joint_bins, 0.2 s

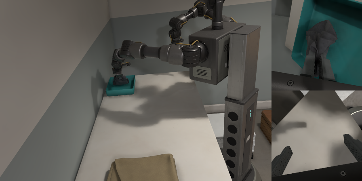R joints 112 27 -118 108 -68 14 66, 507 -211 151, 0 0 -100, -98 -22 0, 110. L joints 95 17 -128 57 -23 18 -164, 776 169 89, 43 -38 -82, -61 55 -58, 10. Torso joints 708. Base. Camera -675 1388 867, 65 -62 -43, -72 -68 -11

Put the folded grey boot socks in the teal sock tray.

128 128 128 128 128 128 128 255 127 131 127 132 128 126 128 3 128 128 128 128
